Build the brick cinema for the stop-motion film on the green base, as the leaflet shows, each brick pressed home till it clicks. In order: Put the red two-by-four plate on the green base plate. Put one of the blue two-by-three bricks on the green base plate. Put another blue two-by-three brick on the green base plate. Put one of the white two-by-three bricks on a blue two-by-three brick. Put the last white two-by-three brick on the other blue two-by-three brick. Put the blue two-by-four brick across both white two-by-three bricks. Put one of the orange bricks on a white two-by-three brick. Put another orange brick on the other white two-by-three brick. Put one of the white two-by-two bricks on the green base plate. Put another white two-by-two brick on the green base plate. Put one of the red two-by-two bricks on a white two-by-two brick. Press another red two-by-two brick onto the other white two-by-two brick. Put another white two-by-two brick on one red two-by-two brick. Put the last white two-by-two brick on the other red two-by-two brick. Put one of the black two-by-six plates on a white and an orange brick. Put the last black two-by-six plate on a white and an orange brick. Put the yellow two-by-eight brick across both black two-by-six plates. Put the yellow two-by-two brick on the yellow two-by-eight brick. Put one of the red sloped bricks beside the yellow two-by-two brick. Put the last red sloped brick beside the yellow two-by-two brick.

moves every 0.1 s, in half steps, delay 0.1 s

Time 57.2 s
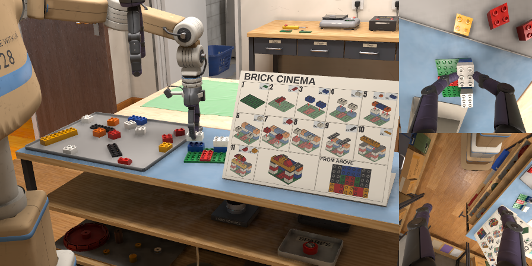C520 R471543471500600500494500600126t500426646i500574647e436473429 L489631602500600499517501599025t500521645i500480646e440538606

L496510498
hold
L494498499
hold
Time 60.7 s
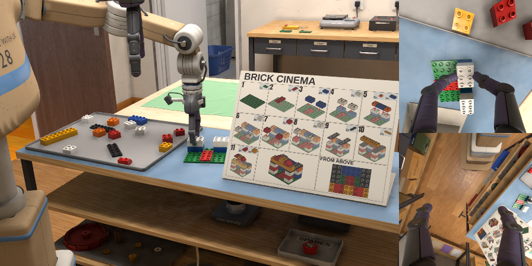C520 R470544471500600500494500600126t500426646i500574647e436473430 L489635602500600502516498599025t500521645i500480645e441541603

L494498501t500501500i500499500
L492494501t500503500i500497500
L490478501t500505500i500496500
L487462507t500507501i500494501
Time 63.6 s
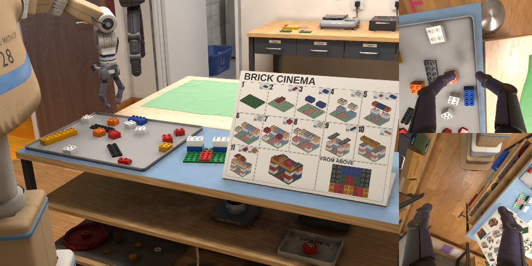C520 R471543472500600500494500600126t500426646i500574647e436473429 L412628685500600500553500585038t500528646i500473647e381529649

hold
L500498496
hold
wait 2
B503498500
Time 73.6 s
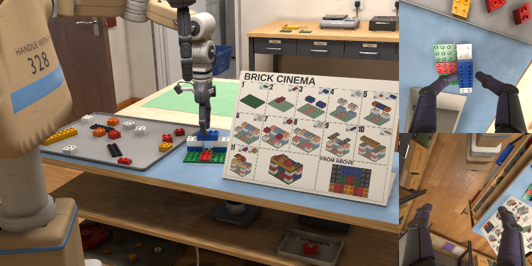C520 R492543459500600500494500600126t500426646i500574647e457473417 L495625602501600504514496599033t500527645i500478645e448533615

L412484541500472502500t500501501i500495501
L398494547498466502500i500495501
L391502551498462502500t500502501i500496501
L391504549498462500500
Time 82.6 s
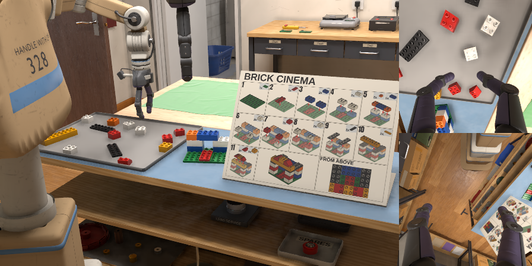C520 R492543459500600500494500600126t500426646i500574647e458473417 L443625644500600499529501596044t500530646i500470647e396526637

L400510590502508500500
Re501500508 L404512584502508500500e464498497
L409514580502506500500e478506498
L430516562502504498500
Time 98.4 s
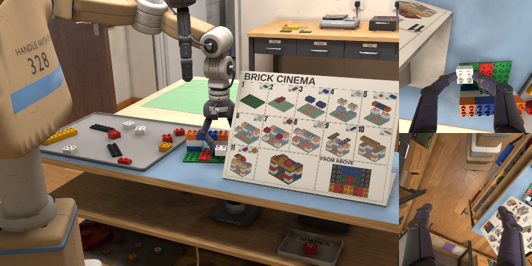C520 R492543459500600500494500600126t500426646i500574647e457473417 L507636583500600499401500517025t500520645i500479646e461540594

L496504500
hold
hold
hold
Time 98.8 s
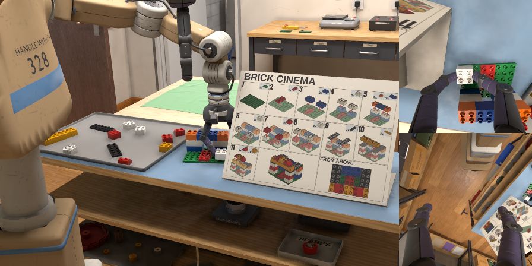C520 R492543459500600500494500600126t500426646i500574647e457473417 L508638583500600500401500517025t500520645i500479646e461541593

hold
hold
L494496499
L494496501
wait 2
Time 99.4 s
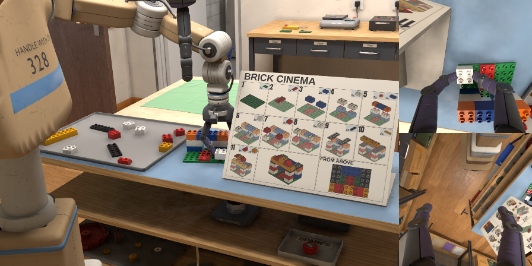C520 R492543459500600500494500600126t500426646i500574647e457473417 L507638583500600500401500517025t500520645i500479646e461540594

hold
L494498499
L492500499500500498500
L494500499
L498500500
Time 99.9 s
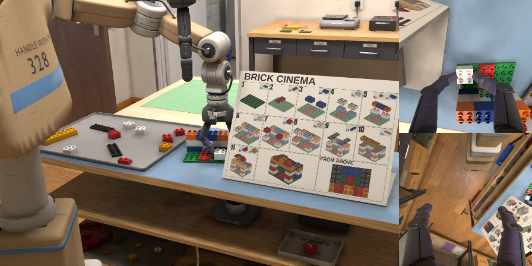C520 R492543459500600500494500600126t500426646i500574647e457473417 L507638583501600500401501517025t500520645i500479646e460541595

L498498498
L496498496
L494498497
L492498501
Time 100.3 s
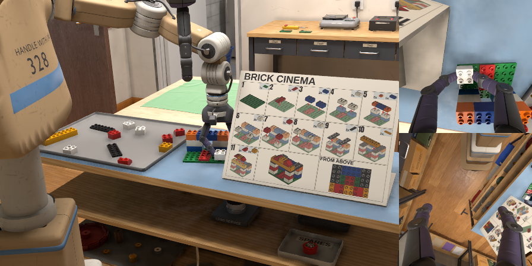C520 R492543459500600500494500600126t500426646i500574647e457473417 L507638583501600499401501517025t500520645i500479646e461541595

L494500501
L498502498
L498512498
L498522498
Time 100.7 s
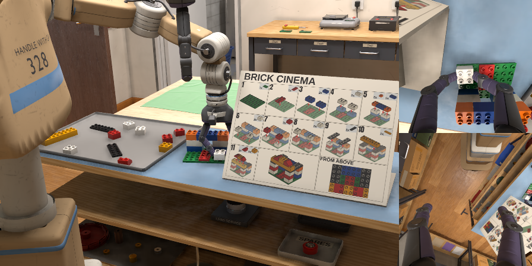C520 R492543459500600500494500600126t500426646i500574647e457473417 L507639583501600500401501517024t500520645i500479646e461541595

L498522498
hold
hold
L496520500
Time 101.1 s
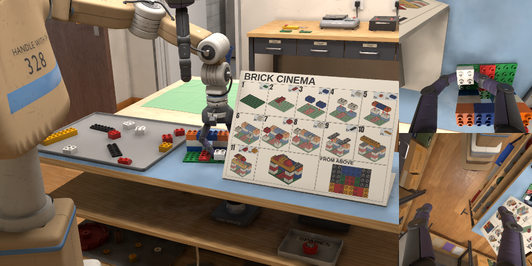C520 R492543459500600500494500600126t500426646i500574647e458473417 L507639583501600500401501517024t500521645i500480645e461542593

L496518500
L496504500i500542477
L496492500
L496490498
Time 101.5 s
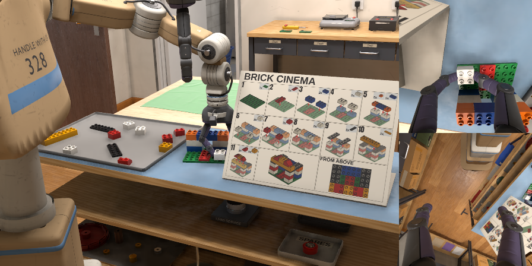C520 R492544459500600500494500600126t500426646i500574647e458473417 L507639583501600500401501517025t500521645i500480645e461541594

hold
Li500543474
hold
hold
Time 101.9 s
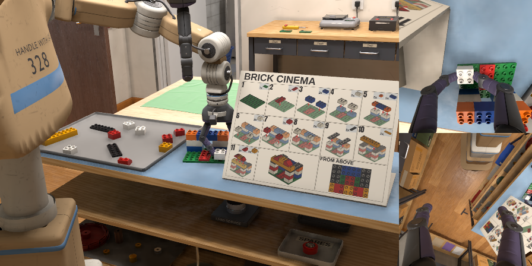C520 R492543459500600500494500600126t500426646i500574647e457473417 L507638583501600500401501517025t500520645i500479646e461541595

hold
L498498498498498498500
L498500498
L496498498498500498500
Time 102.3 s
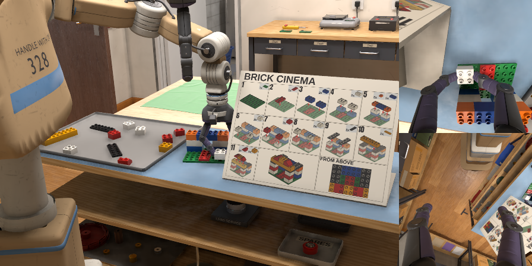C520 R492543459500600500494500600126t500426646i500574647e457473417 L507638583502600499401502516025t500520645i500479646e460541595

L492498497
L496498500
L500496502
L498496496
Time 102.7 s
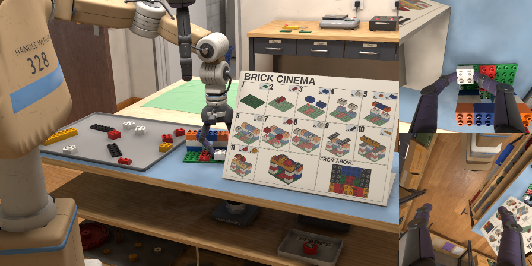C520 R492543459500600500494500600126t500426646i500574647e457473417 L507638583502600498401503516025t500520645i500479646e460541596

L495498492
L492498497
L494496503
L498498502
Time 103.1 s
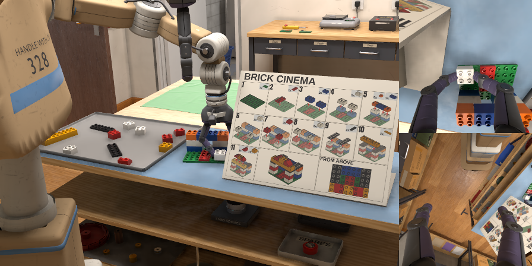C520 R492543459500600500494500600126t500426646i500574647e457473417 L507639583502600498401503516025t500520645i500479646e460541596

L502498496
L500498496
L496500498
hold
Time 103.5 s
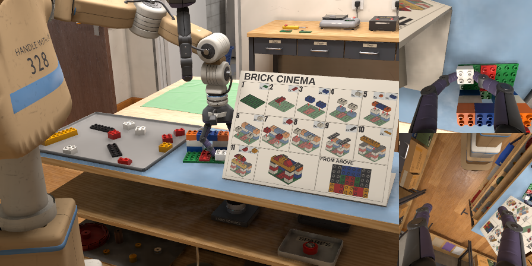C520 R492543459500600500494500600126t500426646i500574647e457473417 L508639583502600498401503516025t500520645i500479646e460542595

L494498499
hold
hold
L494504499502500500500
L494510499
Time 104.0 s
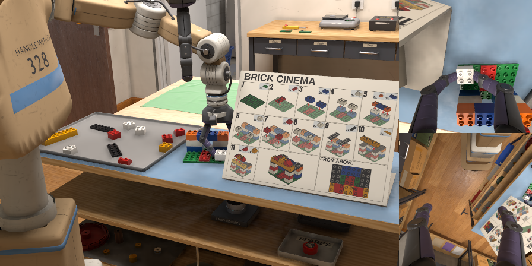C520 R492543459500600500494500600126t500426646i500574647e457473417 L507639583503600499401503516025t500520645i500479645e460542596

L494516499
L494518499
L494516499
hold
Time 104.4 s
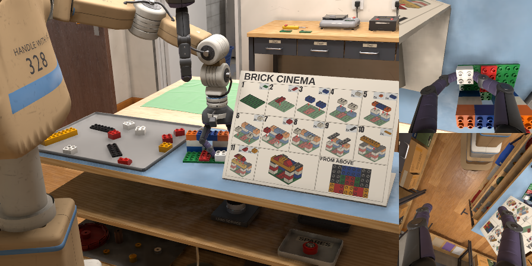C520 R492543459500600500494500600126t500426646i500574647e458473417 L507640583502600499401502516024t500520645i500479645e460542594

hold
hold
L494508499t500477490i500534483
L494500499t500492497i500513496
L494496499t500501500i500499500
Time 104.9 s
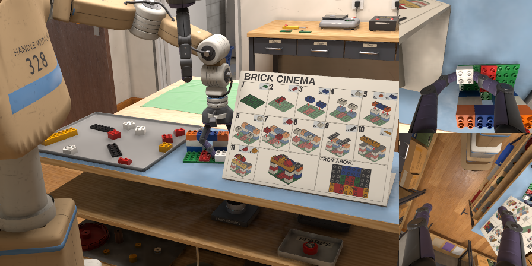C520 R492544459500600500494500600126t500426646i500574647e458473417 L507640583502600499401502516025t500520645i500479646e460542594

L494492499t500503500i500498500
L494476499t500505500i500496500
L494456501t500507500i500495500
L485434511t500506501i500495501
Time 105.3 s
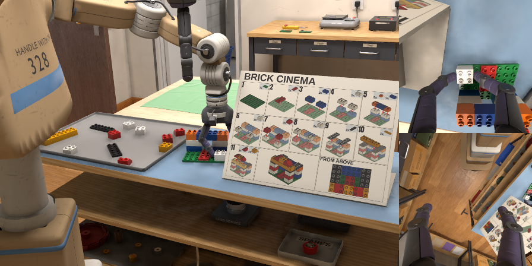C520 R492543459500600500494500600126t500426646i500574647e457473417 L507637583502600499401503516033t500525645i500475646e459540598

L470424522500498500500t500504501i500496501e482452549
L450436540500496502500t500502501
L433452558500496502500
L424478568500496502500i500499500
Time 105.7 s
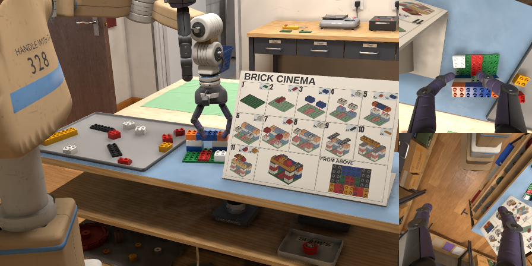C520 R492543459500600500494500600126t500426646i500574647e457473417 L500623590503600499401503515043t500530646i500471647e451531612

L420494571
L417504575500496502500
L417508573500496502500
L417508573500496504500
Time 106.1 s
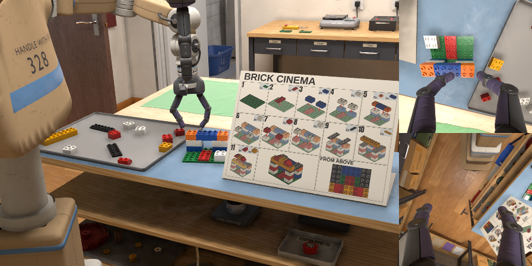C520 R492543459500600500494500600126t500426646i500574647e458473417 L483623606502600499401502512043t500530646i500470647e434531627

L420508569
L418508571502496502500
L417508573
L417508573500496500500
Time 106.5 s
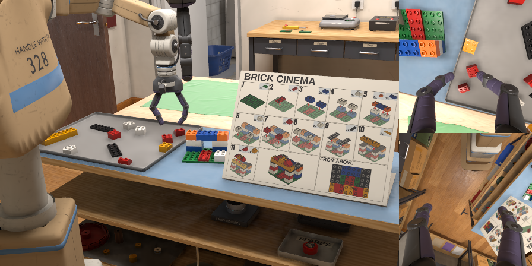C520 R492543459500600500494500600126t500426646i500574647e458473417 L466625622501600500400501509044t500530646i500470647e417530634

L417510573500496502500
L422510570
L424514568502496500500
L437518555
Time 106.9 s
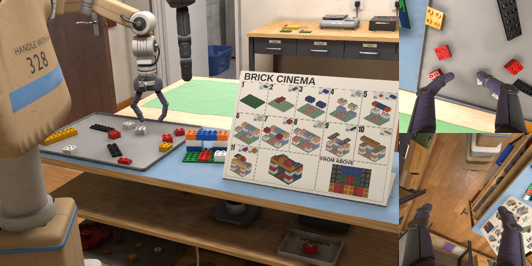C520 R492543459500600500494500600126t500426646i500574647e458473417 L449628638500600500400500507044t500530646i500470647e402528637

L454520540500498500500
L476518520
L490514503
L496506498
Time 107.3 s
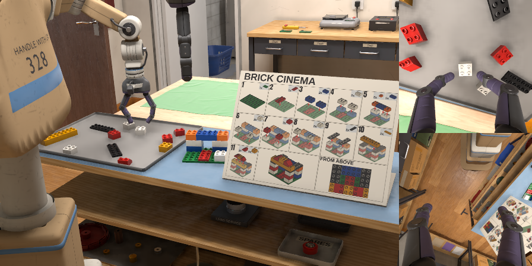C520 R492543459500600500494500600126t500426646i500574647e458473417 L441633645500600499400500506044t500530646i500470647e399528637

hold
hold
hold
hold
L500498496
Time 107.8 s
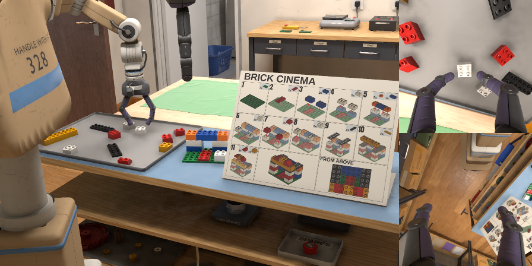C520 R492543459500600500494500600126t500426646i500574647e458473417 L441634645500600500400500506044t500530646i500470647e399528637

L502498496
L500496496
hold
L498496498
hold
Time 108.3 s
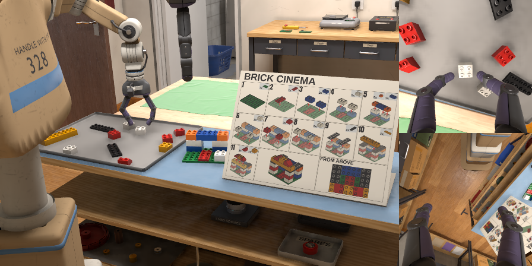C520 R492543459500600500494500600126t500426646i500574647e458473417 L441634645500600500400500506044t500530646i500470647e400528637

L498502498
L498512498
L498520498t500495500i500505500
L500522498
L498518498t500495500i500505500
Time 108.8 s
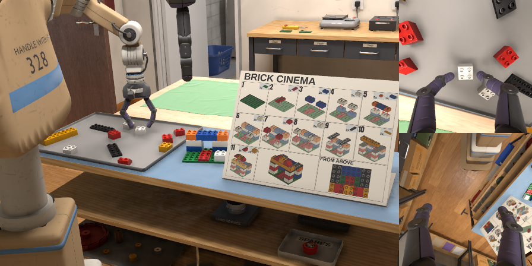C520 R492543459500600500494500600126t500426646i500574647e458473417 L441637645500600500400500506039t500528646i500472647e402530637

L498510498t500495500i500505500
L498502498t500495500i500505500
Lt500495500i500505500
L498490496t500495499i500508498
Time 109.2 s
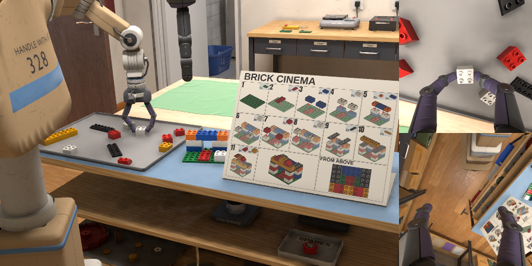C520 R492543459500600500494500600126t500426646i500574647e458473417 L441640645500600500400500506029t500522646i500477647e403531637

L499476494t500484493i500526489
L502466480500502500500t500473487i500540478
L508464457t500470484i500544474
L518470429500502500500t500470484i500544474
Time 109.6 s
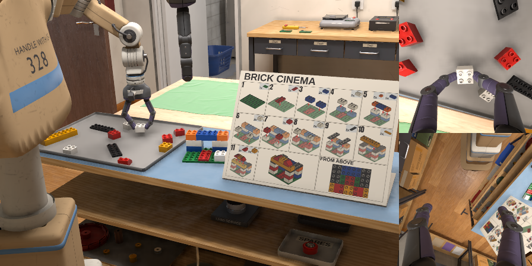C520 R492543459500600500494500600126t500426646i500574647e458473417 L442635642500600500400500507025t500520645i500479646e401529637

L522480410500504500500t500470485
L526490402500504500500t500471485
L531494400500504502500e559510493
L539496401500504500500e573510486
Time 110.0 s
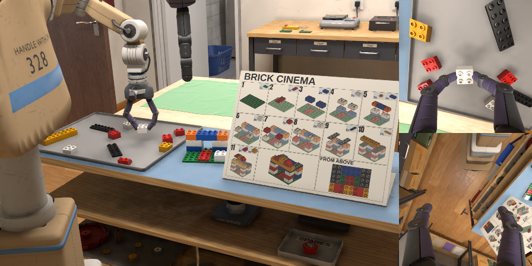C520 R492543459500600500494500600126t500426646i500574647e458473417 L447632623500600500400500509025t500520645i500479646e408530636

L548494406500504500500
L556496408498506500500
L563496417
L572496430500504500500
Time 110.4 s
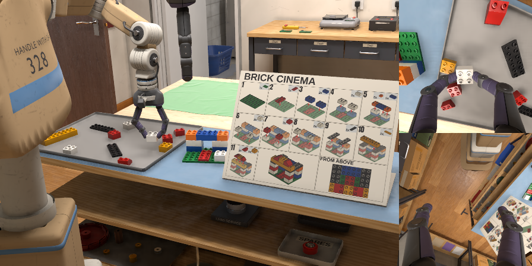C520 R492543459500600500494500600126t500426646i500574647e458473417 L459632604500600500401500513025t500520645i500479646e425533631

L582494437500504500500
L583498445500504500500
L579502449500504500500
L562508461500504498500
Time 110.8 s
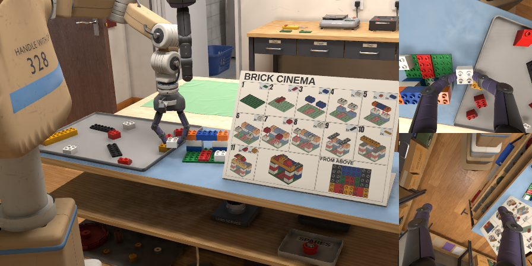C520 R492543459500600500494500600126t500426646i500574647e457473417 L476632591499600500401499515025t500520645i500479646e443536619

L538516473
L517520487e522510476
L504518494
L500512498
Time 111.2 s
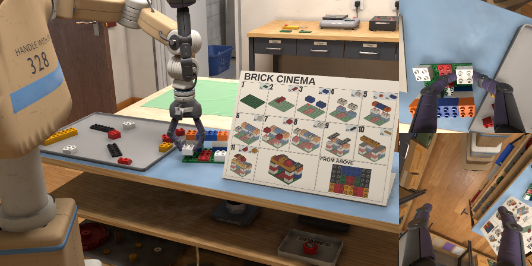C520 R492543459500600500494500600126t500426646i500574647e457473417 L484636587500600500401500517025t500520645i500479646e448538614

hold
L498500498
hold
hold
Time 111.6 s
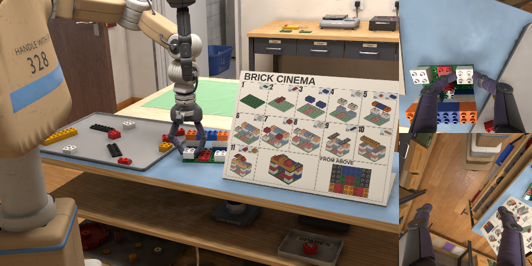C520 R492543459500600500494500600126t500426646i500574647e458473417 L484638587500600500401500517025t500520645i500479646e448539614

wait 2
L494498499500502500500
L490500501498502498500
L494500501
hold
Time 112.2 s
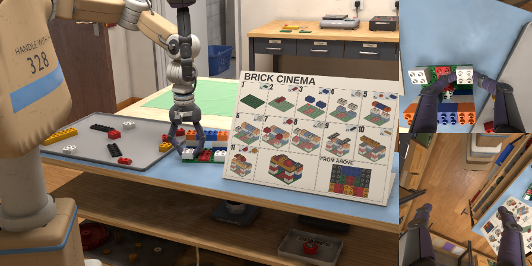C520 R492543459500600500494500600126t500426646i500574647e458473417 L483638587501600499402501518025t500520645i500479646e447539615

L500498496
L497498494
L494498497
L494498501
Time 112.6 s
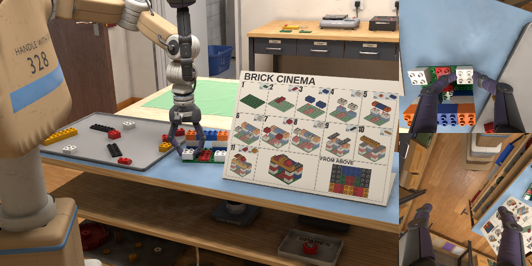C520 R492543459500600500494500600126t500426646i500574647e458473417 L483638587501600499402501517025t500520645i500479646e447539615

L496500502
L500502500
L500512498
L500522498
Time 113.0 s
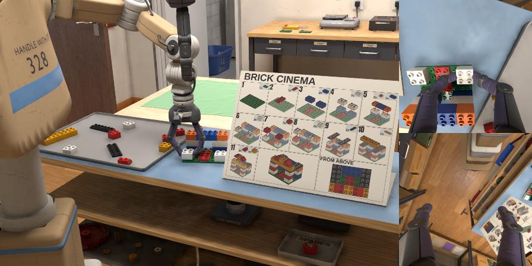C520 R492543459500600500494500600126t500426646i500574647e458473417 L483639587501600499402501517025t500519645i500478646e447540615

L498518498
hold
hold
L498506498t500477490i500534483
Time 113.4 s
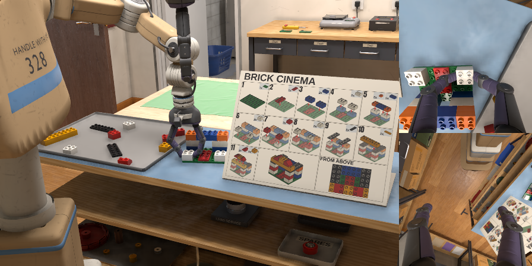C520 R492543459500600500494500600126t500426646i500574647e458473417 L483640587501600499402502517024t500520644i500479645e447540615

L498500498t500492497i500513496
L498498498t500501500i500499500
L498494498t500503500i500497500
L496476500t500504500i500495500
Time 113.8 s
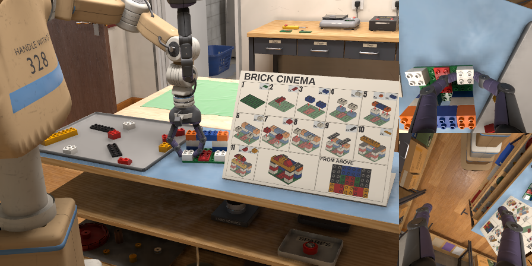C520 R492544459500600500494500600126t500426646i500574647e458473417 L483640587501600499402501517029t500523645i500477646e447540615

L492460503500502500500t500506501i500494501
L477460514500506500500t500506501
L460468527500512500500t500505501i500496501
L440480545500518500500i500498500
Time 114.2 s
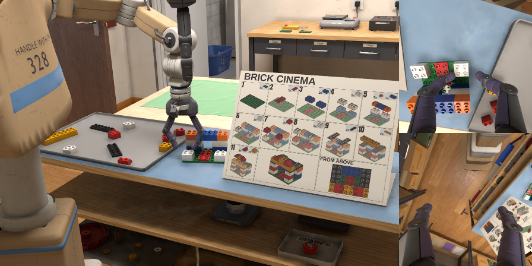C520 R492543459500600500494500600126t500426646i500574647e457473417 L479632590501600499402502522041t500529646i500471647e442536620

L423488560500524502500
L414492567502526502500
L412494569502526502500
L412494567500526502500
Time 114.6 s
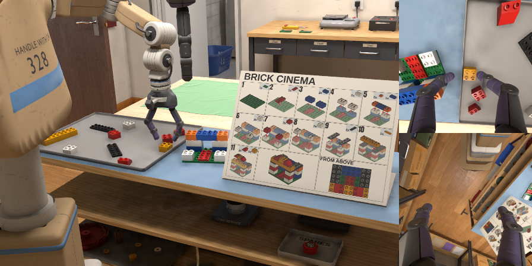C520 R492543459500600500494500600126t500426646i500574647e458473417 L462631605501600499408501540043t500530646i500470647e424532631

L410492569500526500500
L410492569500526500500
L412492569502526502500
L412492569502526502500
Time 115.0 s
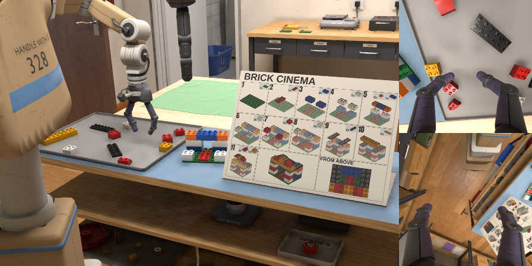C520 R492543459500600500494500600126t500426646i500574647e458473417 L443630620500600499418501557043t500530646i500470647e402528637

L412492567500526500500
Re502502504 L414492565500524500500e410486494
L423494560502522500500
L442506543502518500500
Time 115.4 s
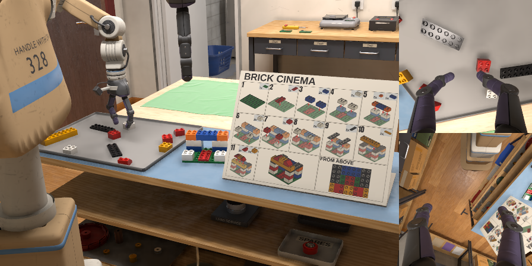C520 R492543459500600500494500600126t500426646i500574647e458473417 L425629634501600499429501571043t500530646i500470647e383525636

L459518529502512502500
L481518512500506500500
L494514503
L498508500
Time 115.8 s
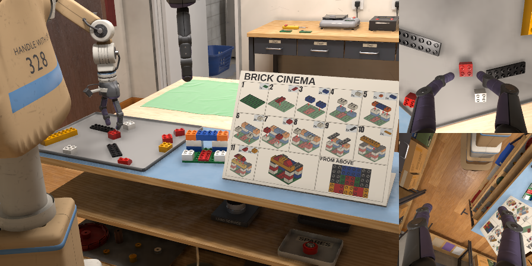C520 R492543459500600500494500600126t500426646i500574647e458473417 L420633639500600499433501575043t500530646i500470647e381524636

L498500498502500500500
hold
hold
L498508498
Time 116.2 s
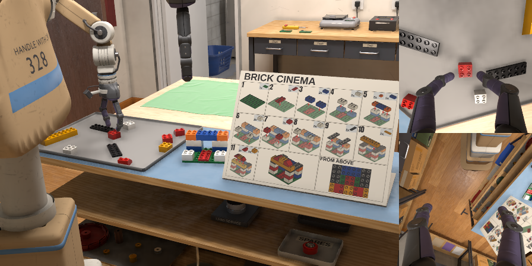C520 R492543459500600500494500600126t500426646i500574647e458473417 L420634639500600500433500575043t500530646i500470647e381524636

L498518498500502500500t500496500i500505500
L498522496
L498522498t500496500i500505500
L498514498t500496500i500505500
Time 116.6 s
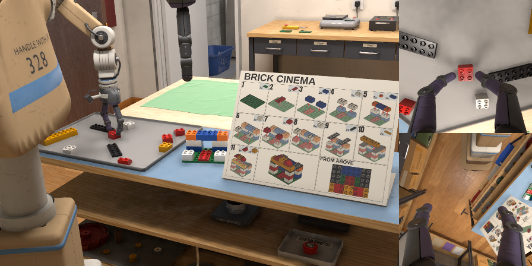C520 R492543459500600500494500600126t500426646i500574647e458473417 L420639639500600500434500575035t500526646i500475647e385526637

L498506498t500496500i500505500
Lt500496500i500505500
L498496498t500499500i500501500
L500488496t500489496i500517494
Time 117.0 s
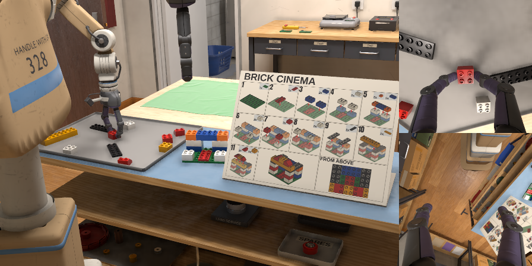C520 R492543459500600500494500600126t500426646i500574647e458473417 L420640638500600500434500575029t500523646i500478647e386526637

L507480493t500478491i500533484
L526476476500494500500t500469485i500543474
L546476458500488500500i500542475
L567478444500482500500i500542475
